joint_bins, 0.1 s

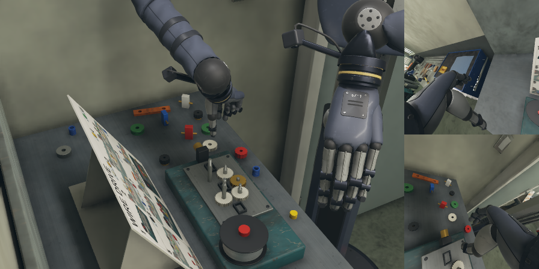R joints -12 75 -31 132 77 -93 -128, 150 -331 1026, 1 0 -100, -100 7 -1, 54, tips 15 12 124, 24 81 125, 6 81 125, -10 40 65, -22 40 58. L joints 94 7 -94 101 -123 89 -85, 502 -78 1239, 0 0 -100, -100 0 0, 96, tips 15 12 123, 21 -106 124, 4 -106 125, -13 -107 122, -28 -104 102. Torso joints 931. Camera 1074 -125 1739, -76 -20 -62, -26 97 0

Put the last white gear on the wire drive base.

119 130 120 126 113 136 119 143 128 128 128 128 128 128 128 128 128 128 128 128 128 128 128 128 128 128 128 128 128 128 255 128 128 128 128 128 128 128 128 128 128 128 128 128 128 128 128
